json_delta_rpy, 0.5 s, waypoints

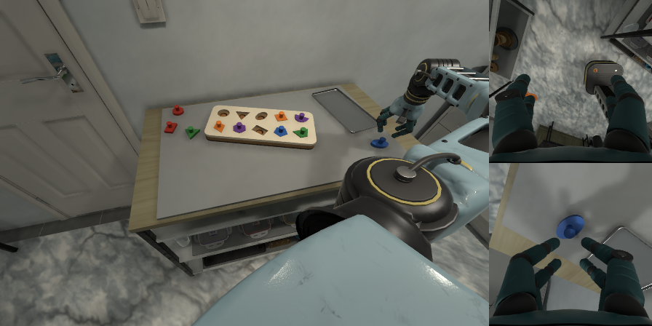R 140 -799 84, 3 -17 -99, 99 16 0, 29, tips 19 -23 131, 19 23 131, -19 22 131, -19 -23 131. L 381 420 247, 0 0 -100, 0 -100 0, 112, tips 19 66 131, 19 -66 131, -19 -66 131, -19 66 131. Base. Head -43 51. Camera 106 -53 551, 46 -43 -78, -68 -73 0

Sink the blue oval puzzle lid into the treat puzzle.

{"right": {"position": {"x": -1.0, "y": -4.1, "z": -36.5}, "rotation": {"roll": -0.1, "pitch": 0.2, "yaw": -0.1}, "index": {"index_x": 0.0, "index_y": -1.0, "index_z": 0.0}, "middle": {"middle_x": 0.0, "middle_y": 0.4, "middle_z": -0.2}, "ring": {"ring_x": 0.0, "ring_y": -0.1, "ring_z": -0.1}}, "left": {"position": {"x": 0.1, "y": 0.3, "z": -0.2}}, "base": {"forward": 0.1, "left": 0.1, "turn_left": 0.0}}
